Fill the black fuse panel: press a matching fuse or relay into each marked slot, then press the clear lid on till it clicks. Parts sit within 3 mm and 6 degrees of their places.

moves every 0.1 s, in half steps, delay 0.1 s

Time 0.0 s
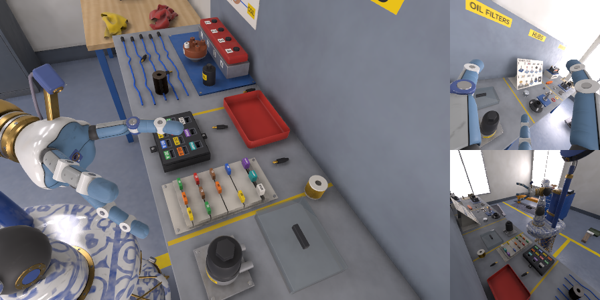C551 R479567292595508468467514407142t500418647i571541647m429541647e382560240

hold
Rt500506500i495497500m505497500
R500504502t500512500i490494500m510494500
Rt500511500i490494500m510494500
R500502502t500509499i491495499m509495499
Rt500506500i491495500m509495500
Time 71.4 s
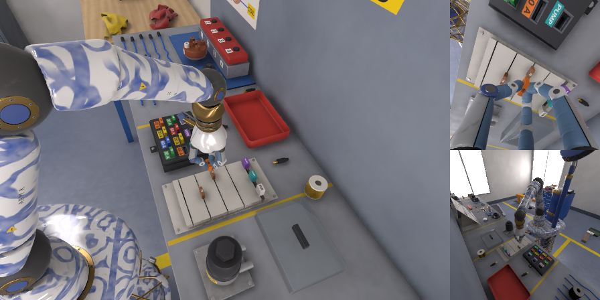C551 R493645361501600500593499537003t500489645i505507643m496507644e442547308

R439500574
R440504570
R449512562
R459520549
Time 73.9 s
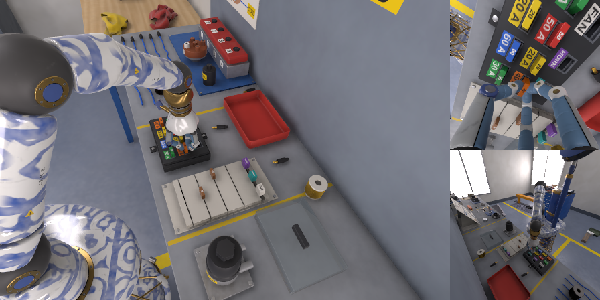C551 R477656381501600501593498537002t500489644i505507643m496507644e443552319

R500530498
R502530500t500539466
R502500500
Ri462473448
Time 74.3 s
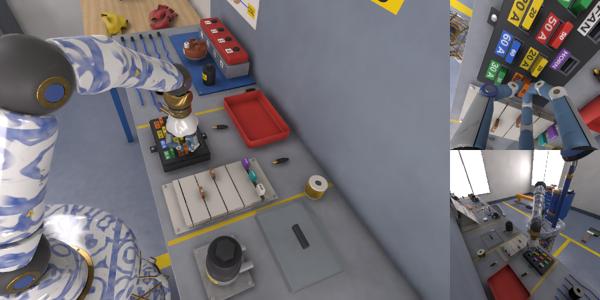C551 R477657381501600501593498537003t500490644i505507643m496507644e443552319

hold
hold
hold
hold
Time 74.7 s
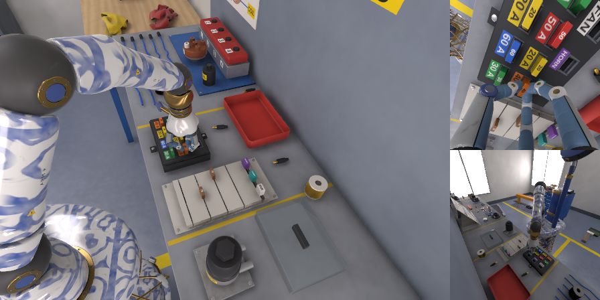C551 R477657381501600501593499537003t500489644i505507643m496507644e443552319

Rt500530478i469478467m532478465
Rt500510495i489492493m512492492
Rt500499500i500500501m500500501
Rt500499500i500501500m499500500
R500502500t500499499i501501499m499500499
Rt500499500i501500499m499500499
Rt500494500i506502500m493503500
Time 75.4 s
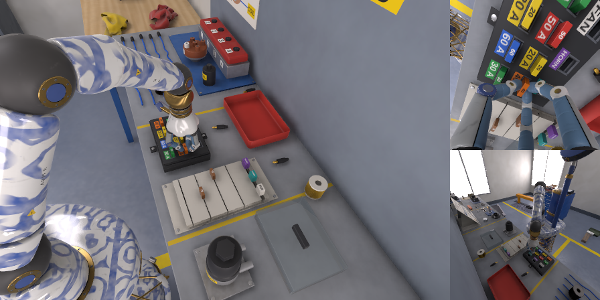C551 R477657381501600501593499537009t500485645i507509644m493508645e443552319

Rt500491501i508502501m491503501
Rt500492501i509502502m490502501
R500496498t500496501i507501502m493501501
R500484498t500496501i506502501m494501501
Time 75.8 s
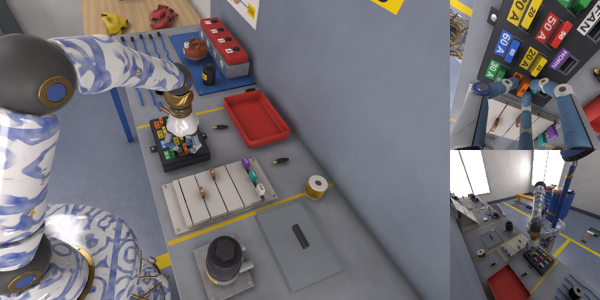C551 R477657381501600501593499537025t500477646i515511645m484511646e443552319

R502472498500502500500t500499501
R518462488500504500500i503501501
R540462475500508500500
R566474459500516500500
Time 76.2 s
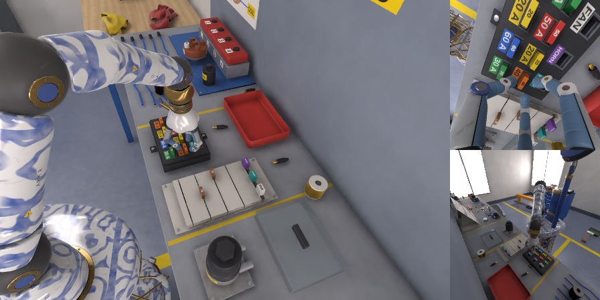C551 R480651379501600501594499535032t500476647i520512647m480512646e442550316

R584490447498524500500
R593498442498526500500
R593500442500524500500
R591500442500524500500
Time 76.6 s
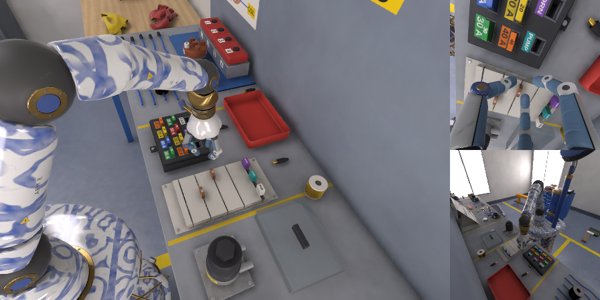C551 R498648368501600501598499519032t500476647i521512647m480512646e448552313

R593500442500524500500
R593500442498526500500
R591502442498526500500
R582504449500522500500
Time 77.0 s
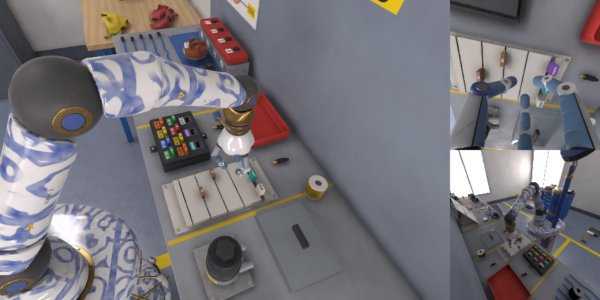C551 R518649355500600500600500500032t500476647i521512647m480512646e457556311

R573508456500518498500
R555514465498516498500
R536518477498512500500
R516512490500506500500
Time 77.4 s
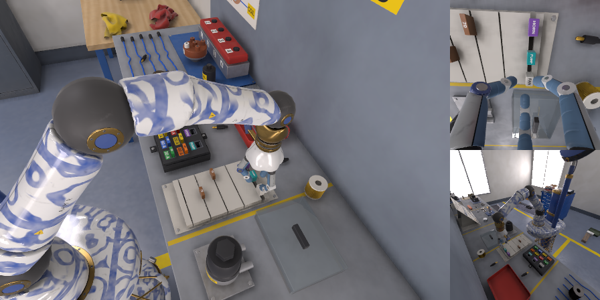C551 R532651347500600499599500487032t500476647i521512647m480512646e465562311

hold
hold
R500500500
R500504500
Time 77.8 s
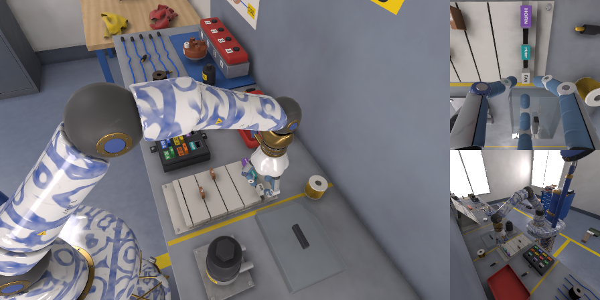C551 R533652346500600500599500485032t500476647i521512647m480512646e465562311

R500516502
R502526502
R502530502
R500526500t500503500i497498500m502499500
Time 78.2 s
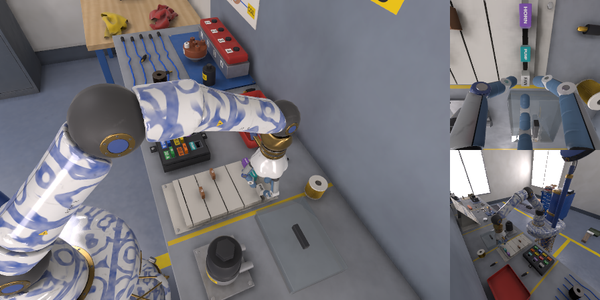C551 R534656346500600500599500485032t500476647i521512647m480512646e467563312

R500516500t500505500i495497500m504498500
R500508500t500505500i495497500
R500504500t500505500i495497500m504498500
Rt500505500i495497499m504498500
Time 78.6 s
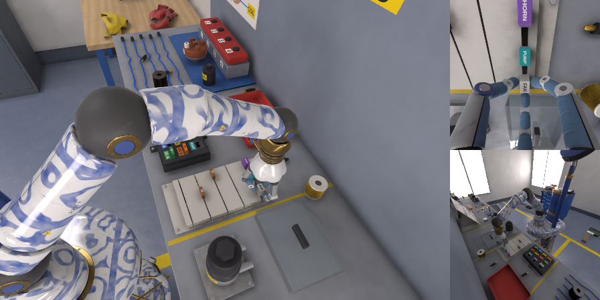C551 R534659346500600500599500485023t500481647i516509647m483510646e467564312

Rt500505500i495497499m504498500
Rt500500499i499499499m504497500
Rm504497500
Rt500511495i488492493m511494494
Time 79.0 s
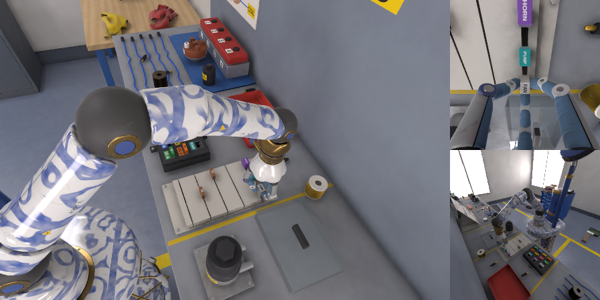C551 R534659346500600500599500485017t500483647i514509647m486508647e467564312

Rt500530483i467481474m530483475
Rt500535476i461477463m536480465
Rt500533477m534480467
Rm533480468
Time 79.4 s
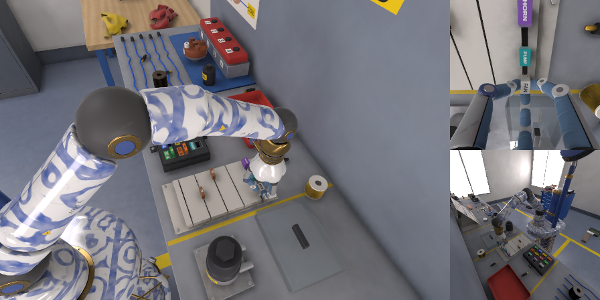C551 R533660346500600500599500485010t500487645i512509646m491506644e467564312

R500496500500500498500t500531478i463475464
R500480500
R498460502
R490444511502500500500
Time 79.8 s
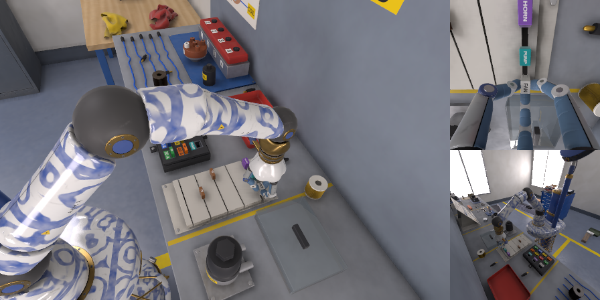C551 R534657346501600500599499485010t500487645i512509646m490506644e466562311

R478438525
R459452547
R443472565502500500500
R435486576
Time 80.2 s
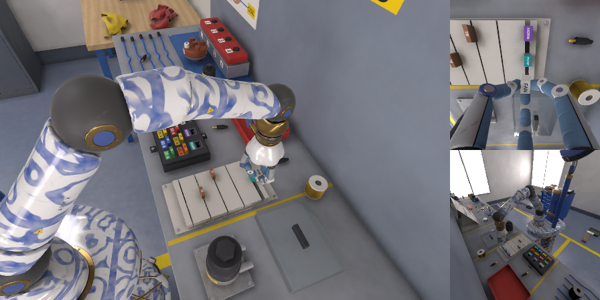C551 R527646354501600501599499485010t500487645i512509646m490506644e459558313

R435496578504500501500
R435500576i464474463m533481469
R435500574
R435500576504500501500
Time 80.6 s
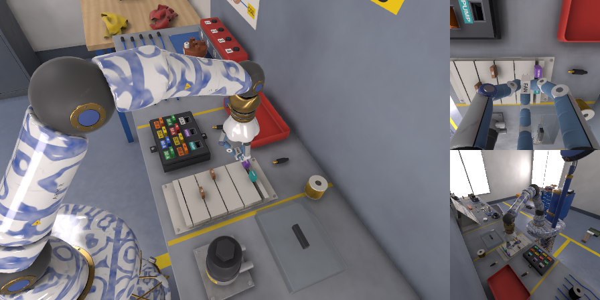C551 R513645370501600503599500485010t500487645i512509646m491506644e453557318

R435500576
R433500576
R435500576504500501500
R435500576
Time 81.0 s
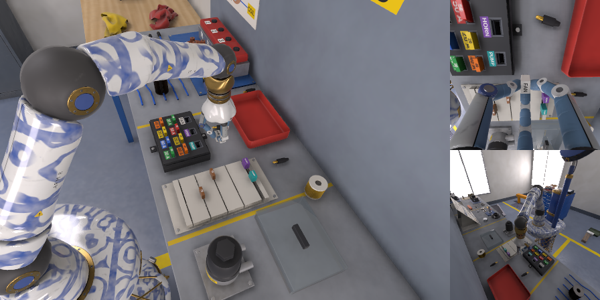C551 R498645387501600504599500485010t500487645i512508646m491506644e449557325

R435498576504498501500
R435500576
R437502574504500501500
R445510563
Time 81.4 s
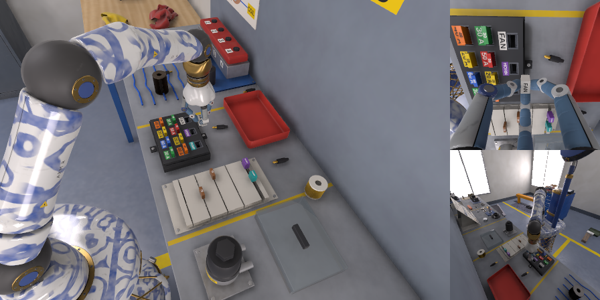C551 R484645403500600506599501486010t500487645i512508646m491506644e445560332

R455520548t501532478i464473463m532481470
R474526531502500500500
R488526514
R495516505
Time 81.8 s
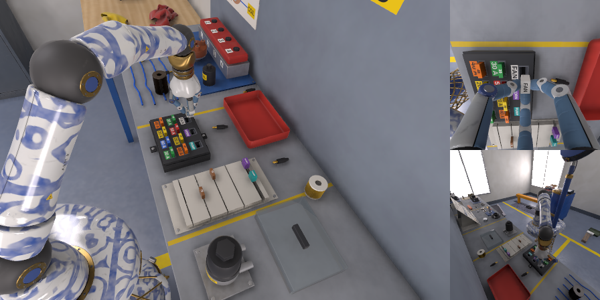C551 R476650413500600507599501486010t500487645i512508646m491506644e443564337

R500506500502500500500
hold
hold
Rt501532478i464473462m532481471
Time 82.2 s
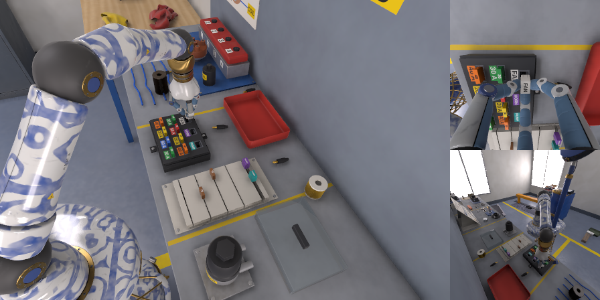C551 R476651413500600508599501486010t500487645i512508646m491506644e443564337

R498502500500498500500
R498506500500496500500
R498508498
R500510498
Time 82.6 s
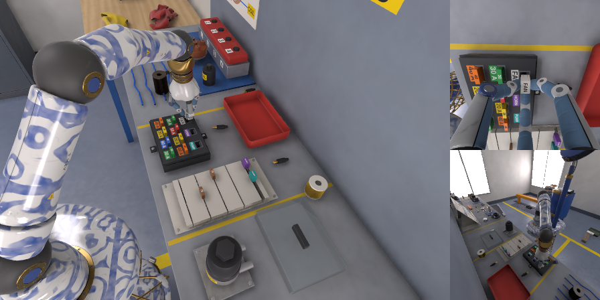C551 R475652413500600508599501487010t500487646i512508646m491506644e443564337

R500510500t501532477i464472461m531482471
R500512500
R500512500
R500512500t501534475i462472458m532481470
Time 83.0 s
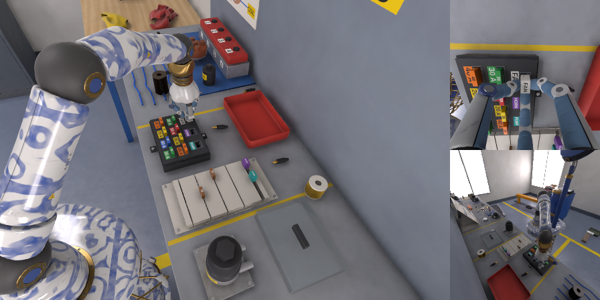C551 R475654413500600508599501487010t500486645i512508646m491506644e444564338

R500514500t501537470i459471450m536479463
R500518500t501540466i457470443m539477457
R500518500t501541463i456470439m540477453
R500522500t501541464m539477454
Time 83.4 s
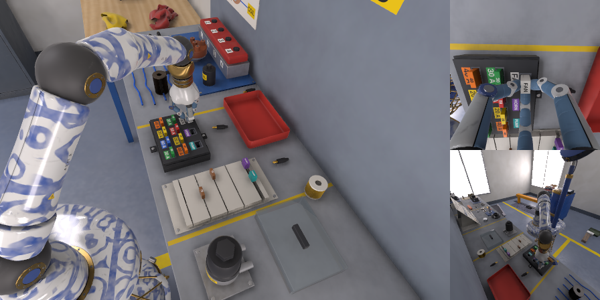C551 R475655413500600509599501487009t500487645i512508645m492506644e444564338

R500526500t501541464m539477455
R500528500t500540465i454473443m540476449
R500530502t500539466i455472444m538476452
R501532504
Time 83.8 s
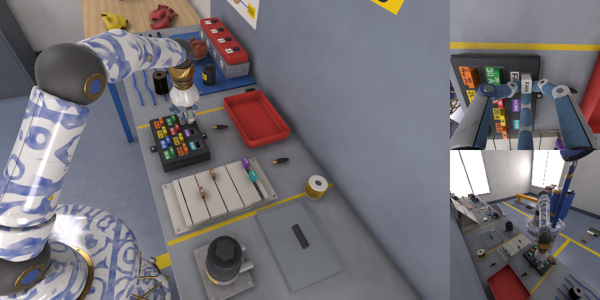C551 R475657412500600509599501487005t500489643i508512644m497505640e444565338

R501532508t500538468m535477457
R501532508
R501502504
hold
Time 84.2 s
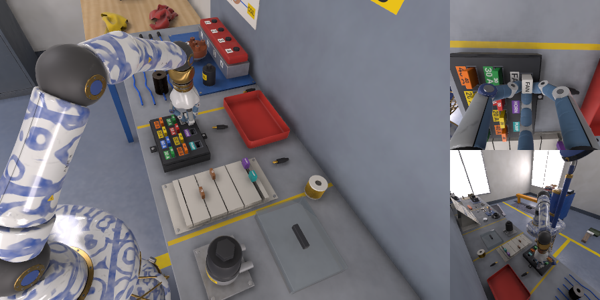C551 R475658412500600508599501488005t500489643i508513644m497505640e444565338

R501504504
hold
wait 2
Rt500526483i469477472m525484477
R501502504t500505498i493495497m505497497
